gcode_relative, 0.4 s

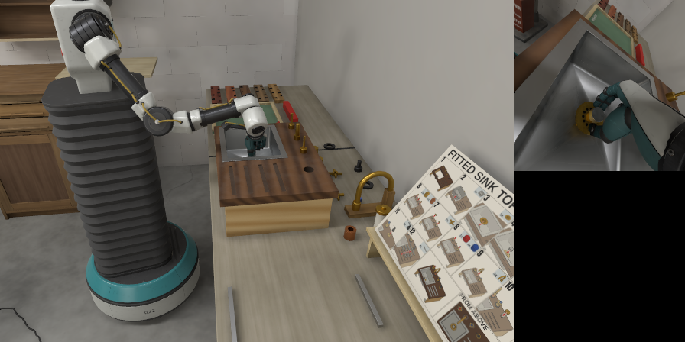R 493 -318 87, -1 -1 -100, 32 95 -1, 31, tips 15 23 124, 24 70 126, 6 70 125, -10 40 66, -21 39 60. Base. Camera 136 -1468 786, 26 80 -54, 95 -31 1

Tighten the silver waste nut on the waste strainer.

G91 G1 X0.1 Y0.7 Z0.0 A0.2 B-0.3 C11.8 S31.0
